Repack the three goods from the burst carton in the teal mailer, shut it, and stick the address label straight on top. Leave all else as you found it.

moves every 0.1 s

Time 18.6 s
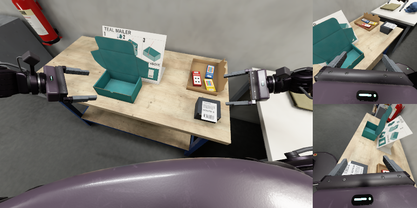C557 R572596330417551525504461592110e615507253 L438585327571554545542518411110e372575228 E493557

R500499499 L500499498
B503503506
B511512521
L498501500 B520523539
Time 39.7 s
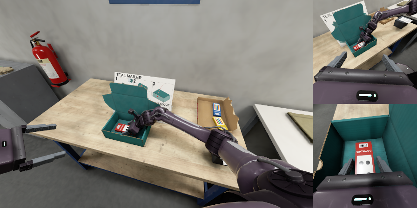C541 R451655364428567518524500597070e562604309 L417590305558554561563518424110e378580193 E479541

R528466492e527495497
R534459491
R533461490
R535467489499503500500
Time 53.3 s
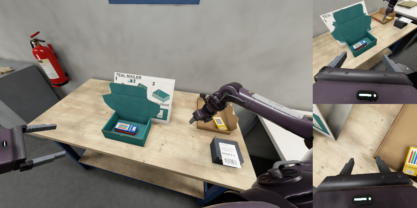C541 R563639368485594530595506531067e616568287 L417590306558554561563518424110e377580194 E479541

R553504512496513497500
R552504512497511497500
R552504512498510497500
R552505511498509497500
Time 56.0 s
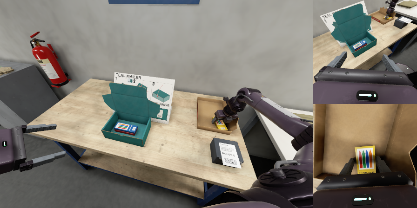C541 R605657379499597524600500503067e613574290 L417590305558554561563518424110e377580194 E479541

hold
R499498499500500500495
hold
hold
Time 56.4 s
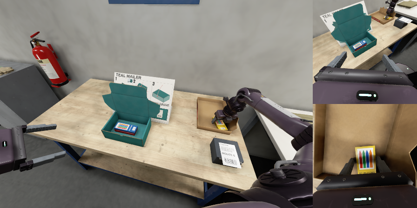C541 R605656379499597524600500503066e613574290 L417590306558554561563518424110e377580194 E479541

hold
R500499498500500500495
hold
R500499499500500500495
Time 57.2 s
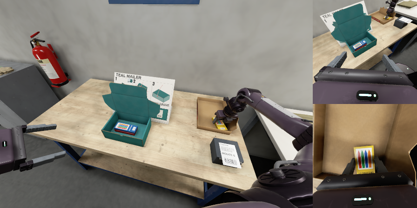C541 R605657378499597524600500503056e613574289 L417590306558554561563518424110e377580194 E479541

hold
hold
R499481498
R497465497500499500500
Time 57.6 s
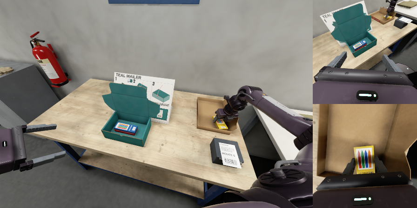C541 R605651378499597524600500503056e613573289 L417590305558555561563518424110e377580193 E479541

R489464496500497500500
R477472493500494500500
R464482489500491500500
R454491486500488500500
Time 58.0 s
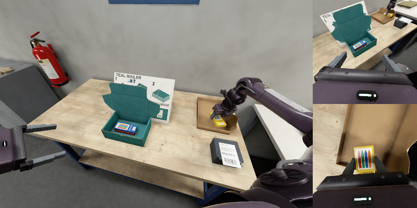C541 R593641375497597524599500514056e615568288 L417590306558554561563518424110e377580194 E479541

R450494484500487500500
R450493483500488501500
R450493482500489501500
R450494481500489500500e494504509
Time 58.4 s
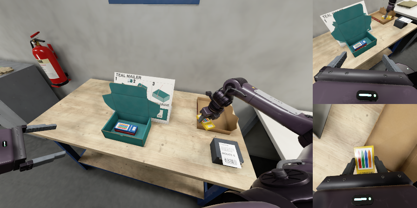C541 R570639368492597523595500532056e614569289 L417590306558554561563518424110e377580194 E479541

R451494481500489500500e493500512
R451493482500488500500e491501514
R451493482500488501500e487504517
R451493483500488501500e485503519
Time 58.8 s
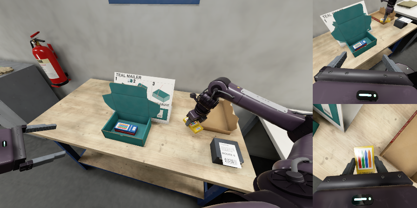C541 R548636360488597521587500549056e611569295 L417590306558554561563518424110e377580194 E479541

R450493483500488500500e481503523
R449492485500487500500e478499526
R450493486500486500500e475497527
R450493488500486500500e473494527
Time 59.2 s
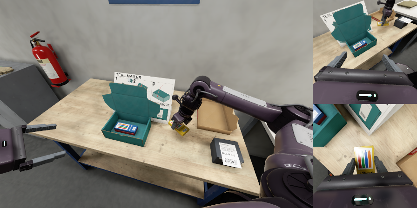C541 R526633354484597519576500565056e602569305 L417590305558554561563518424110e377580194 E479541

R449493490500485501500e470492527
R448493492500484501500e467488527
R449494494500484500500e462484527
R449494497500484500500e459480525
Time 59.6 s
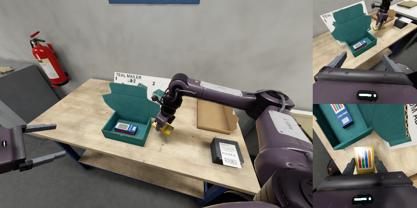C541 R503631352480597514557500582056e588563317 L417590305558554561563518424110e377580194 E479541

R449495501500485501500e457477522
R449496504500485501500e455477519
R450498507500486500500e450485515
R451499510500487500500e450494512
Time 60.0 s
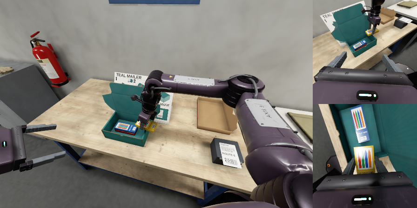C541 R480630354478597509538500593056e568555325 L417590305558554561563518424110e377580194 E479541

R451500513501489501500
R453502516501491501500
R456503516500494500500
R462504515500496500500
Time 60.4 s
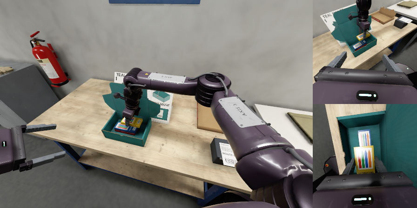C541 R459632361477597506526501597056e545554327 L417590305558554561563518424110e378580193 E479541

R476502510501498501500
R490500504
R499499501
hold
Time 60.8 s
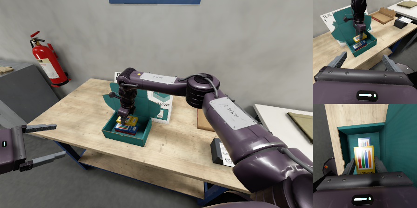C541 R454632364476597506525500597056e536554326 L417590305558554561563518424110e378580193 E479541

hold
hold
hold
hold
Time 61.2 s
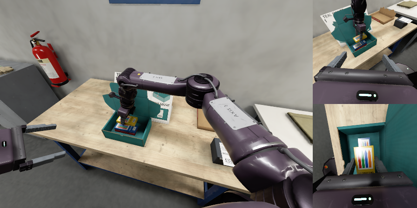C541 R454632364476597506525500597056e536554326 L417590305558554561563518424110e378580193 E479541

R503499499
R504499500
hold
hold
hold
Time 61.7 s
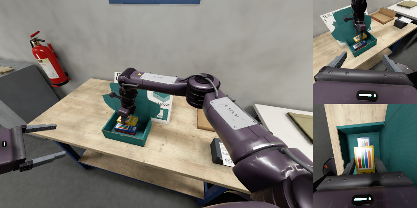C541 R455632364476597506525500597056e537554326 L417590305558554561563518424110e378580193 E479541

R496513500
R490525501
R488529502
R490525502500499500500
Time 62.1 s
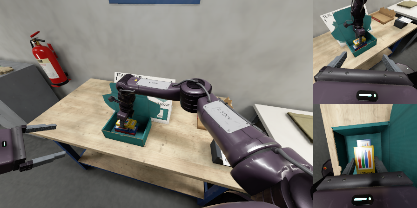C541 R451641365476597506525500597056e531559324 L417590305558554561563518424110e378580193 E479541

R496519500
R500511499501500500515
R502505499
hold
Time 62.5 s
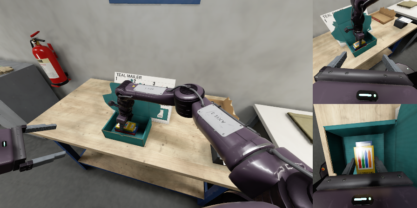C541 R449648365477597506524500597056e527562323 L417590305558554561563518424110e378580193 E479541

hold
hold
hold
hold
hold
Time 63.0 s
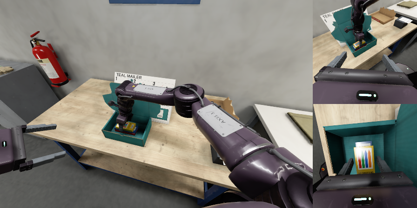C541 R449648365477597506524500597071e527562323 L417590305558554561563518424110e378580193 E479541

R515482496
R528466491500499501496
R530460485499496504500
R526462479499492508495
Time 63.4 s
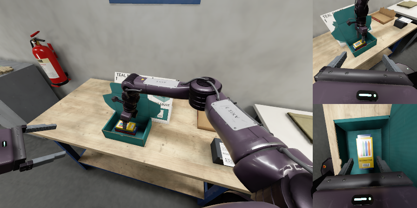C541 R458636362474596505522500598071e542557327 L417590305558554561563518424110e378580193 E479541

R524463475499489511500
R524463474498487513495
R524464477498486513500
R524466481499486513495
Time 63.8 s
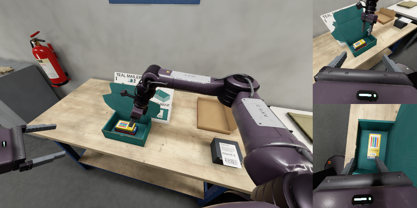C541 R468620351457590498503504600060e567554326 L417590305558554561563518424110e377580193 E479541

R522469485499486514500
R521472489498486514495
R519475491498486514500
R516478491499486513495
